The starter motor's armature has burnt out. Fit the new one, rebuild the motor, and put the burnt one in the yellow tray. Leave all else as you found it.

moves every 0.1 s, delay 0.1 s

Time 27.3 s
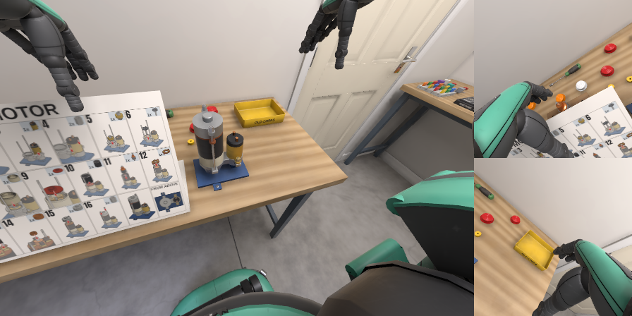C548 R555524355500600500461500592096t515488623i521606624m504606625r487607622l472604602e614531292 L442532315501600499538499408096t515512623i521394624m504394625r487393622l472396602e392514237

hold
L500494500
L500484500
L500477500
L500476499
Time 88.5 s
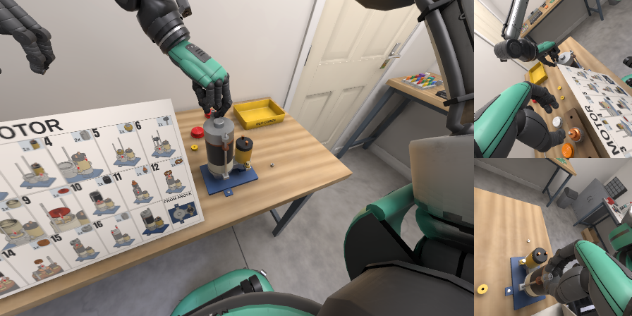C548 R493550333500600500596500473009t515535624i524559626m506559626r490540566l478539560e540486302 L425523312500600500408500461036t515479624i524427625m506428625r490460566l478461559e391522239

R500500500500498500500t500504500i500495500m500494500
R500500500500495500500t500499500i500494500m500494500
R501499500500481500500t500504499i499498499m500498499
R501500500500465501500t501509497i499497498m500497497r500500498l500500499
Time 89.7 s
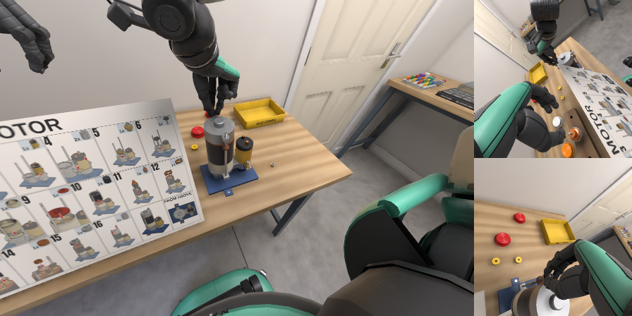C548 R493550332500600499515501599000t516539624i524554625m506553625r490540560l479540554e577488302 L425523312500600500408500461036t515479624i524427625m506428625r490460566l478461559e391522239

R502499501500441501500e554535498
R501499502500442501500t498510496l500501498
R501499502500445501500
R501498503500448501500r499501499e520526500
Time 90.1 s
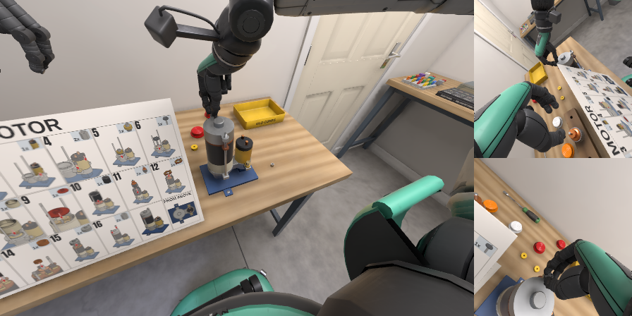C548 R493550332501600500435501576000t516539624i524554625m506553625r490541557l478540552e595503302 L425523312500600500408500461036t515479624i524427625m506428625r490460566l478461559e391522239

R500498503500449501500e508528507
R500499503499449501500e498534515
R500499503498447501500t498510497r500502499l500501499e487533520
R500499503498444501500
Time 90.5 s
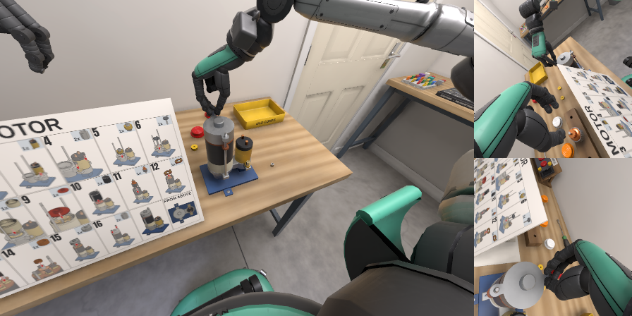C548 R493550333501600501401501510000t516539624i524554625m506553625r490542557l478541551e595515307 L425523312500600500408500461036t515479624i524427625m506428625r490460566l478461559e391522239

R499500503499441501500
R498499502499439500500
R497500501498439500500t498508497i498492497m500497499e446501520
R497500500498439500500
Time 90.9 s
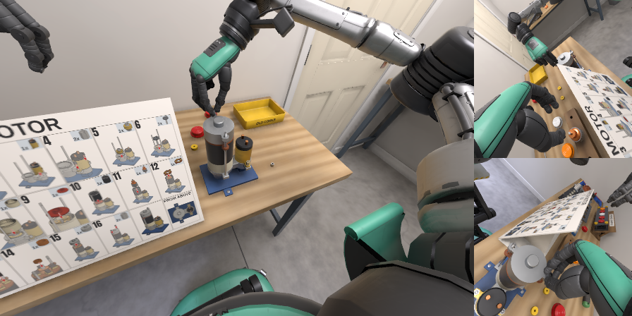C548 R493549333500600502428501431000t515540624i525555626m506553625r490543556l478542551e577518316 L425523312500600500408500461036t515479624i524427625m506428625r490460566l478461559e391522239

R498499499499442500500e444496511
R498500499499451499500
R498500499499459499500e462486500
R498500498499462499500e467465492 Le500499500
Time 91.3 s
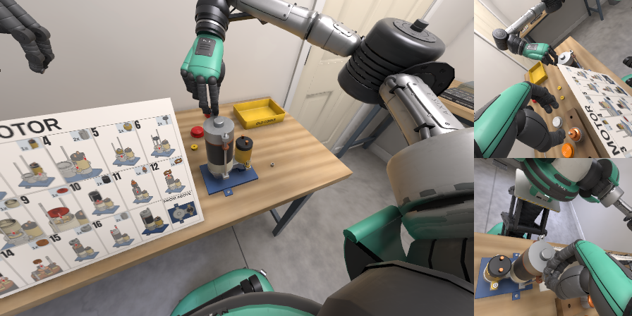C548 R493549333499600501497501400000t515540624i525555625m506553625r490543556l478542551e559516318 L425523312500600500408500461036t515479624i524427625m506428625r490460566l478461559e391522239

R498499498500462499500e467448482
R499499499500461499500e464446475
R499499499499461499500e466455472
R500499499499473499500e477475482
